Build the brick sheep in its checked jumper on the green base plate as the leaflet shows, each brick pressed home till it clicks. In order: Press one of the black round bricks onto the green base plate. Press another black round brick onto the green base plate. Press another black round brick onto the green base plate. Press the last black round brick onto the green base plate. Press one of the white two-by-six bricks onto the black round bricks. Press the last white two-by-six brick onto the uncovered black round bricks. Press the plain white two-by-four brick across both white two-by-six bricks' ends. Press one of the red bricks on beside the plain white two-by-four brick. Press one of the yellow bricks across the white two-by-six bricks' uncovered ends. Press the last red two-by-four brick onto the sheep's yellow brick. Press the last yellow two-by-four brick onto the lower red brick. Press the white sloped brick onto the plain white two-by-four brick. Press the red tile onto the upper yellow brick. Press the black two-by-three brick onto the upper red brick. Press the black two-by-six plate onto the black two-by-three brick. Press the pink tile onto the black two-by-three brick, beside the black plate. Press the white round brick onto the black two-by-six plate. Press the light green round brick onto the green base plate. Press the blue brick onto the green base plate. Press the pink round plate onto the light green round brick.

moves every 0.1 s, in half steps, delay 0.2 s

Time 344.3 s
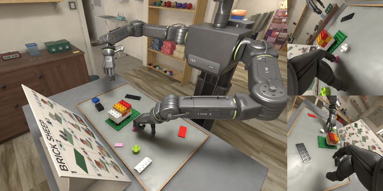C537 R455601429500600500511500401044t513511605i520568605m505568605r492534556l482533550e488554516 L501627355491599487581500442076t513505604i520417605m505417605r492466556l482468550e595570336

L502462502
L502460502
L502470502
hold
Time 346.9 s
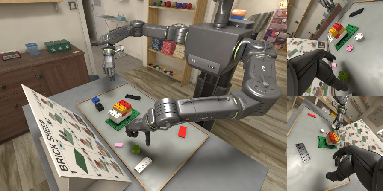C537 R455601429500600500511500401044t513511605i520568605m505568605r492534556l482533550e488554516 L493618333492599488581500442076t513505604i520417605m505417605r492466556l482468550e584569342

L493514469
hold
hold
hold
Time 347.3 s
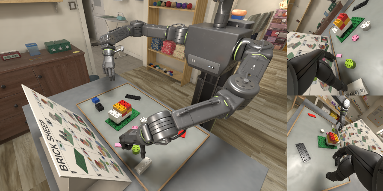C537 R455601429500600500511500401044t513511605i520568605m505568605r492534556l482533550e488554516 L489620325491599488581500442076t513505604i520417605m505417605r492466556l482468550e576569348

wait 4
L505498503
hold
hold
L507498503
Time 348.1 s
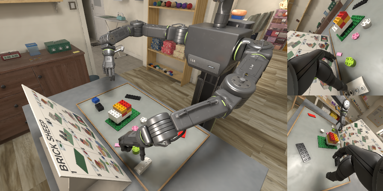C537 R455601429500600500511500401044t513511605i520568605m505568605r492534556l482533550e488554516 L489620324491599488581500442076t513505604i520417605m505417605r492466556l482468550e576569348

hold
hold
hold
L504510501
L504520501
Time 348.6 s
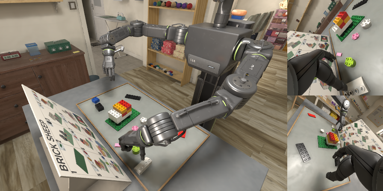C537 R455601429500600500511500401044t513511605i520568605m505568605r492534556l482533550e488554516 L489620324491599488581500442076t513505604i520417605m505417605r492466556l482468550e577569347

L502530502
L502530502
L502526502
L505522503
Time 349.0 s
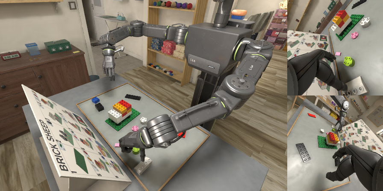C537 R455601429500600500511500401044t513511605i520568605m505568605r492534556l482533550e488554516 L489624324491599488581500442076t513505604i520417605m505417605r492466556l482468550e575571349

L512514516
L517508531e540506467
L522502544
L526500554
